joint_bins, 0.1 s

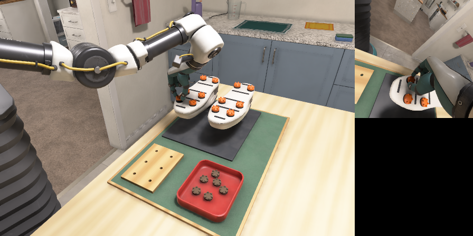R joints 61 13 41 45 -107 -92, 586 -259 1021, 0 0 -100, -3 100 0, 10, tips 15 29 124, 15 63 125, 6 45 62, -10 42 56, -22 41 51. Torso joints 453. Base. Camera 67 -824 1445, 55 62 -56, 73 -69 -4

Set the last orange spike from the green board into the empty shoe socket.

115 131 152 134 132 153 0 128 128 128 128 128 128 128 128 128 128 128 128 128 128 128 128 128 128 128
